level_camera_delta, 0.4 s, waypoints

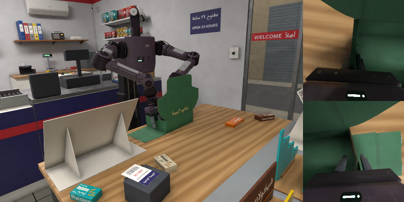R 16 455 1151, 18 96 -21, -74 -1 -67, 42. L 203 472 1335, 31 94 -17, -71 11 -70, 17. Base. Camera 493, -1 25 97, 100 5 0

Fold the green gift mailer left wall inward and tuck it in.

R502502495518496517500 L502516500499500497498 B500500500
